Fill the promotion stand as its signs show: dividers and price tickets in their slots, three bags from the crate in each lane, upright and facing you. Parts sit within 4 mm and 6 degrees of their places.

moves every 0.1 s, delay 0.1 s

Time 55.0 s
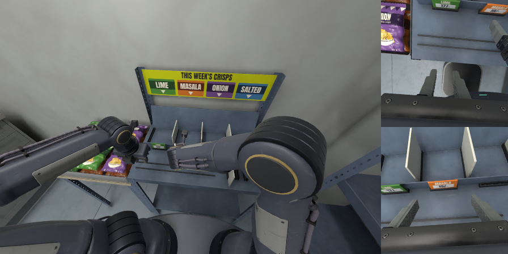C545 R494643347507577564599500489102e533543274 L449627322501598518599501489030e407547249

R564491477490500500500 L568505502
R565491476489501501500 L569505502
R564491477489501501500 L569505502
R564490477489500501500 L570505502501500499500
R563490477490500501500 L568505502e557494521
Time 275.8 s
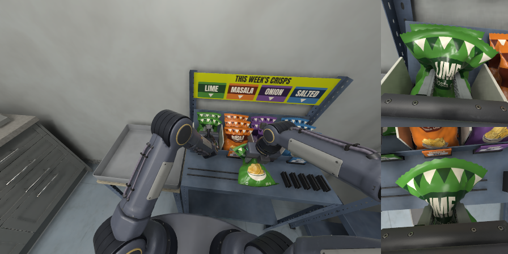C545 R566632324502598518599500488032e577541244 L526649394512529595599500488032e485567312

L497498488506500500540
L499498491504500500540
L499499493502500500540
L499499496500500500540
L498499499500500500538
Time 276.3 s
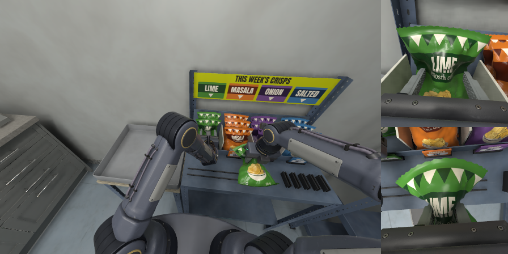C545 R566632324502598518599500488032e577541244 L526649389512520597599500488072e488568310

L499499499
hold
L499499499
hold
hold
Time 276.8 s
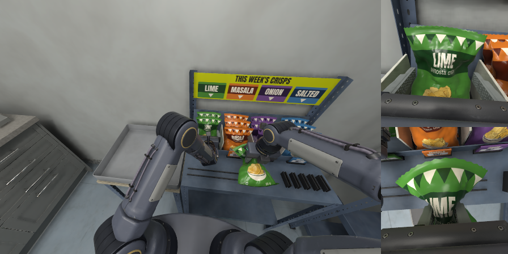C545 R566632324502598518599500488032e577541244 L525649389512521597599501488110e488568310

hold
hold
L498499499
L497499499
hold
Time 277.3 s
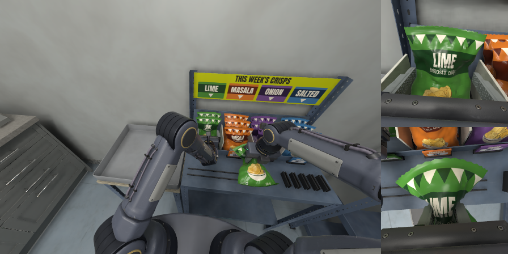C545 R566632324502598518599500488032e577541244 L525649389512521597599501488110e487568310

hold
hold
hold
hold
hold
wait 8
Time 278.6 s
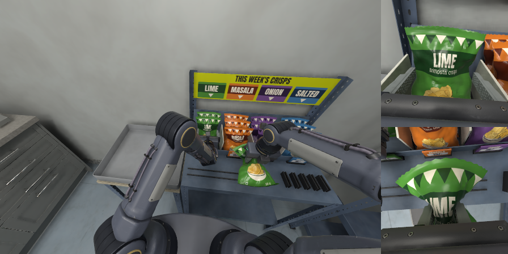C545 R566632324502598518599500488032e577541244 L525649389512521597599501488110e487568311

hold
hold
hold
hold
hold
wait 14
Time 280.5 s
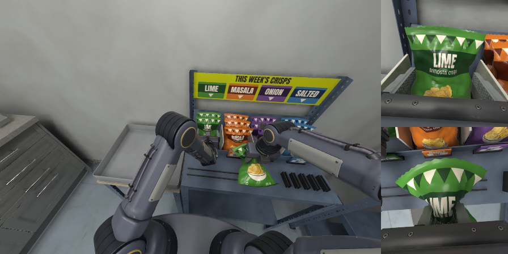C545 R566632324502598518599500488032e577541244 L525649389512521597599501488110e487568311

hold
hold
hold
hold
hold
hold
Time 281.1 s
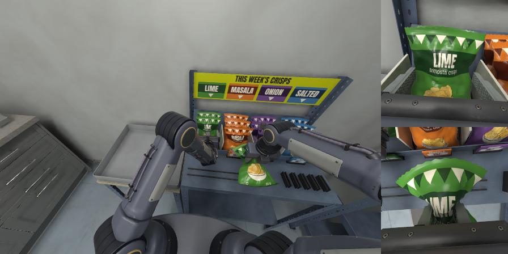C545 R566632324502598518599500488032e577541244 L525649389512521597599501488110e487568311

hold
hold
hold
L498499494
L498498486
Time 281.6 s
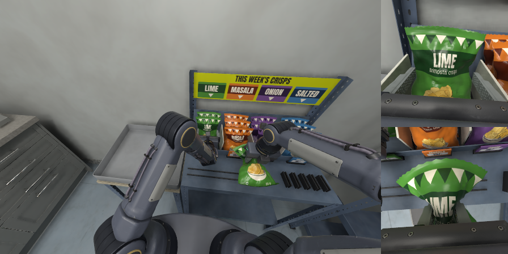C545 R566632324502598518599500488032e577541244 L525649389512521597599501488110e487568311

L497495474498500500500
L496493465496500500500
L495490460491500500500e489474478
L494487460486499501500
L494481466479499503500
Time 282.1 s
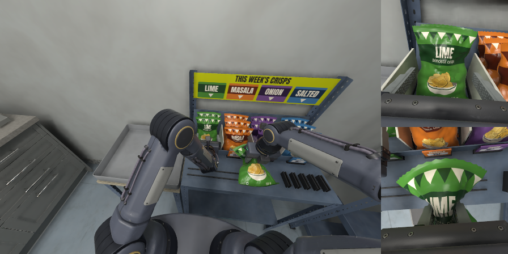C545 R566632324502598518599500488032e577541244 L523647375512527596599500488110e485561304

L495478475474499504500
L497474481472500503500e450473479
L499473484472501502500e449485494
L492473483473500502500e449491500
L482475479475500502500
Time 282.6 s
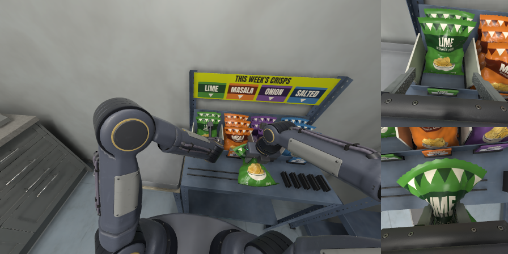C545 R566632324502598518599500488032e577541245 L521635362508565575599501489110e462545294

L467480473479500502500
L453484468483500501500
L442488465487500502500
L436488463488500502500
L434489463489500502500
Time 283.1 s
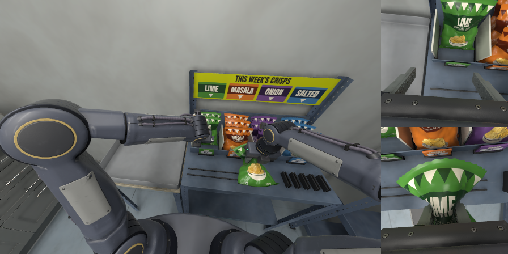C545 R566632324502598518599500488032e577541244 L503625348506587549599500488110e438541284

L435490464489499501500
R500499499 L434490463489499502500
L435490462489499502500
L437490463489500502500
L436489464489499502500
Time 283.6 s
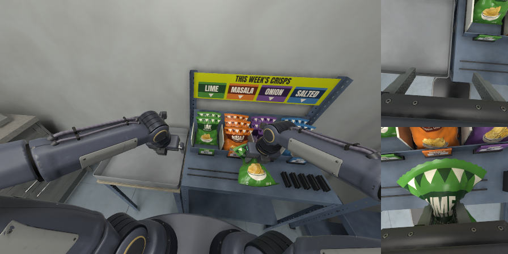C545 R566632324502598518599500488032e577541245 L471620330504595532599499487110e418541256

L446491469490499502500
L458494476492499502500
L475496486
L489498494
hold
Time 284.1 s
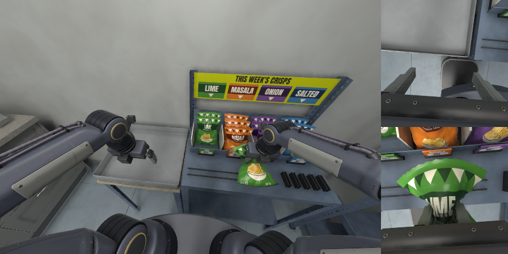C545 R566632325502598518599500488032e577541245 L447616317503598518599499488110e414546235

hold
hold
hold
hold
L500500500
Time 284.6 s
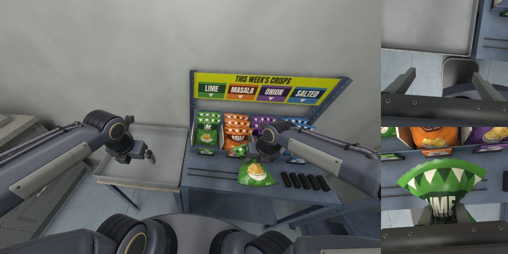C545 R566632324502598518599500488032e577541245 L446616316502598518599500488110e414546235

hold
hold
hold
R498499501
R489498508503500499500
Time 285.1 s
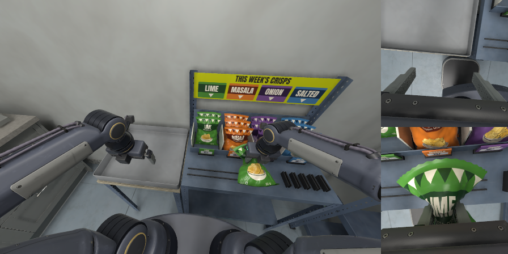C545 R566632324502598518599500488032e577541245 L446616316502598518599500488110e414546235

R477498517506500499500
R462497527510500499500
R453496535514500499500
R447495539515500498500
R446495540515500499500
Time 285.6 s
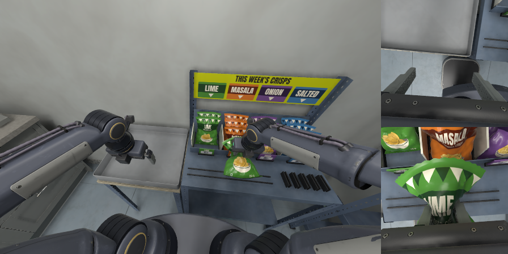C545 R552631335504595530599500488032e574540252 L446616316502598518599500488110e414546235

R446494540516500499500
R449494538516500499500
R457495531513500499500
R468496523509500499500
R484497512505500500500
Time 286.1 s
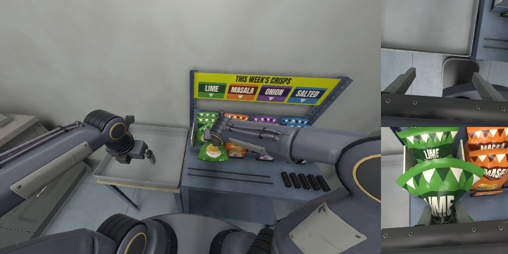C545 R526629355507584553599500488032e559539268 L447616316502598518599500488110e414546235

hold
hold
hold
hold
hold
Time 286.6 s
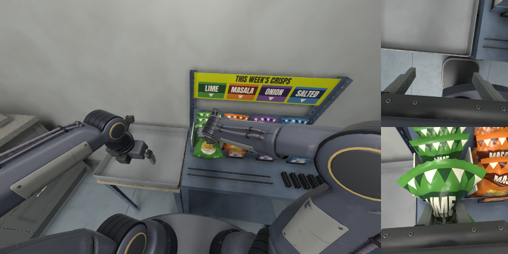C545 R522628359507582557599500488032e555540270 L447616316502598518599500488110e414546235

hold
hold
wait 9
R501487502506500499500
R502474507513500498500
R503468519521500498500
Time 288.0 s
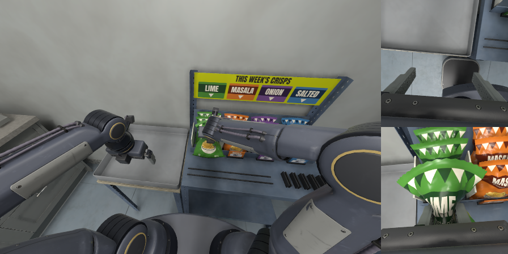C545 R522625359508579561599500488032e555539269 L447616316502598518599500488110e414546235

R505471532525500497500
R504485535524500497500e469501503
R503498531521500498500
R503507527519500498500
R504519520518500498500e481513535
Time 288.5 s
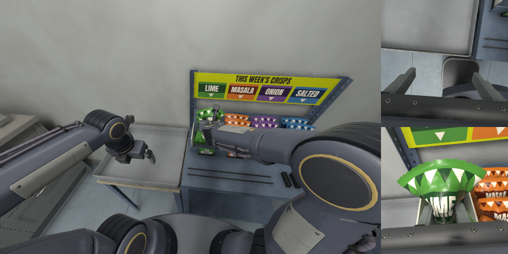C545 R524617375511550586599500487032e545539268 L447616316502598518599500488110e414546235

R503532514519500498500
R500540507515499499500
R498542502509498500500e494527548
R499540500e505527544
R501537501e506526538
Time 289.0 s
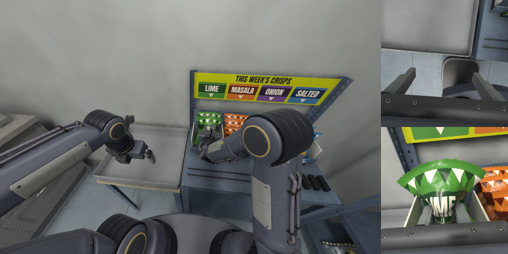C545 R525635380511528595599500488032e537549289 L447616316502598518599500488110e414546235

R501531502e506524531
R501523503e504519522
R501516502e501514514
R500510500
R500505495502500500500
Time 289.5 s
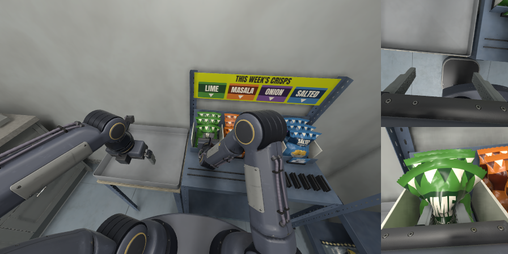C545 R525649382511527596599500488032e539560304 L447616316502598518599500488110e414546235

R500501489505500500540
R499499486506500499540
R499498487505500499540
R499498490504500500540
R500499492502501500540
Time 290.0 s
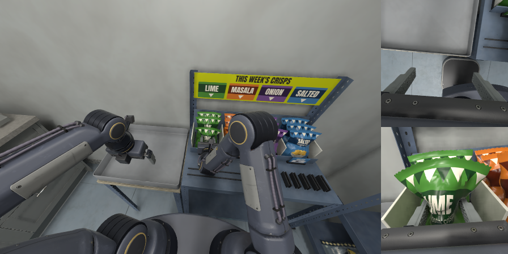C545 R524649377511520597599500488063e537563306 L447616316502598518599500488110e414546235

R501500495500501500540
R501500498500500500500
R501499499
hold
hold
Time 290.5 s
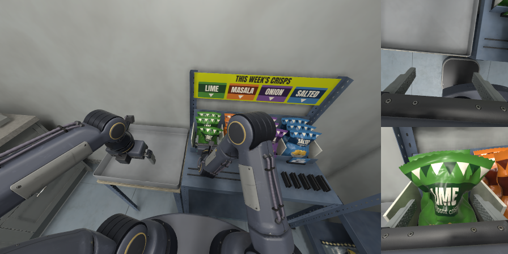C545 R524649375512519598599500488110e536563306 L447616316502598518599500488110e414546235

hold
R500499498
R500499494
R499498487
R498496475499500500500
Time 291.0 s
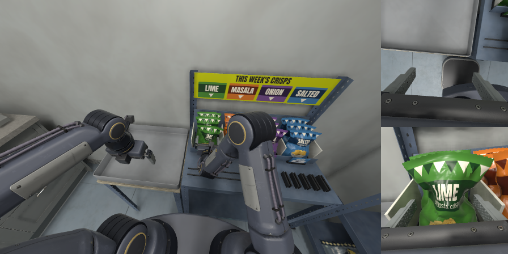C545 R524649374512519597599500488110e536563306 L447616316502598518599500488110e414546235

R497493465496500500500e497485484
R496489460491500501500
R497486460486500502500
R499482467480501502500
R500479475475501502500
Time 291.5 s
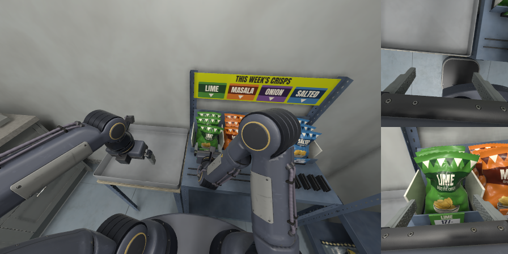C545 R522645356511534593599500488110e538553296 L447616316502598518599500488110e414546235

R498478483474500503500
R497477487476500503500
R500478488477500503500e534491465
R507478485477500503500e538497473
R518481481478500503500e537500474
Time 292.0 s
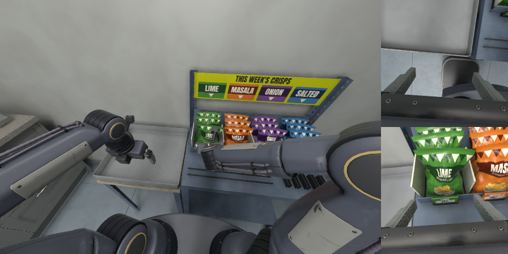C545 R522633348509571570599500487110e558540270 L447616316502598518599500488110e414546235

R533486474481499502500e535500466
R547491468485499502500
R557495464488500501500
R562497463489500500500
R564498463490500500500
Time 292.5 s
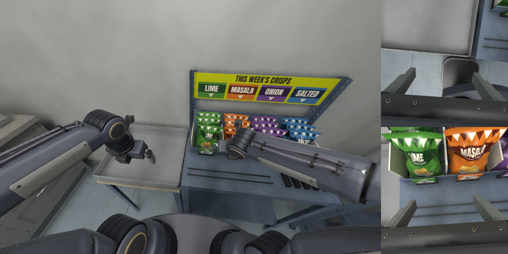C545 R542627334505588548599501488110e575540249 L446616316502598518599500488110e414546235

R563498464490500501500
R563497463490500501500
R562497463490500500500
R564497463490500500500
R562497464490500500500
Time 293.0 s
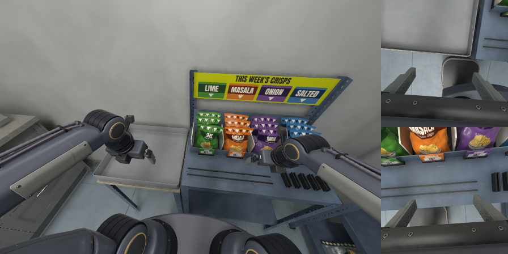C545 R575625315503594533599501488110e579545223 L446616316502598518599500488110e414546236

R563497464490500500500
R557497467491500500500
R547497473492500500500
R534498481494500499500
R518500489
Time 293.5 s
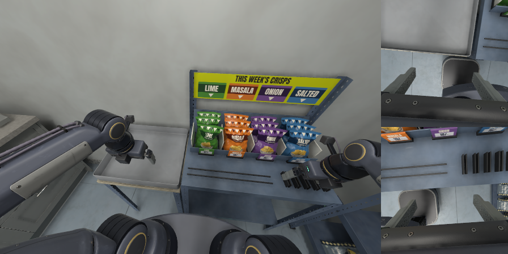C545 R603623299501598520599501488110e576546216 L446616316502598518599500488110e414546236

hold
hold
hold
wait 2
R500499501
R499499502
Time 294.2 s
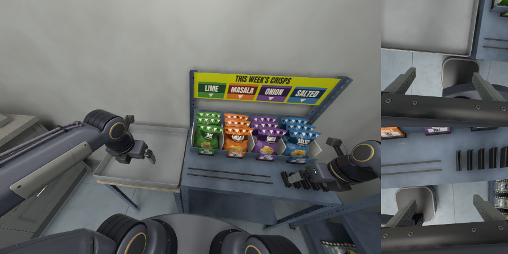C545 R605623297502598518599500488110e576546216 L446616316502598518599500488110e414546236

R499500501
hold
hold
hold
hold
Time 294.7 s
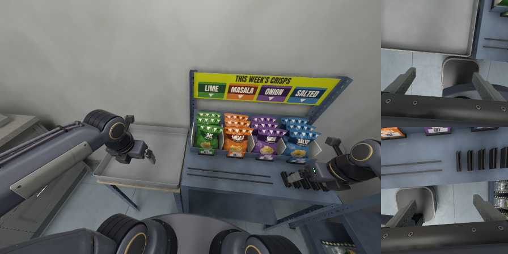C545 R605623297502598518599500488110e576546217 L446616316502598518599500488110e414546236

hold
hold
hold
hold
